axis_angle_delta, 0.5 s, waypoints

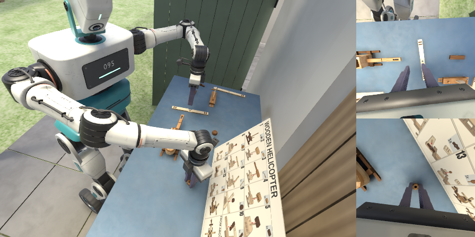R 576 -22 14, 0 1 -100, 93 -37 0, 20. L 350 320 108, 0 0 -100, -43 90 0, 41. Base. Camera 691 -408 733, -35 63 -69, 82 57 11

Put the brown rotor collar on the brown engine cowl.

right position: -1.7 1.1 6.8; rotation: 0.01 -0.02 1.00 8.9; gripper: 0.0
left position: 0.0 0.0 0.0
